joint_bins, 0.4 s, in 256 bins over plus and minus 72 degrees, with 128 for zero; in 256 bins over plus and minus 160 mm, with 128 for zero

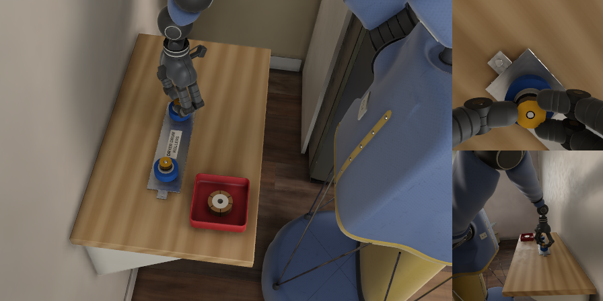R joints 127 28 -112 123 -69 25 48, 609 -67 51, -1 1 -100, -70 71 1, 15, tips 0 -20 157, 15 18 159, -15 18 160. Torso joints 508. Base. Camera 436 723 968, 3 -59 -81, -99 -13 6

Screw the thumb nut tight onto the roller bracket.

125 129 133 128 124 127 202 0 128 128 128 128 128 128 128 128 128 128 128 128 128
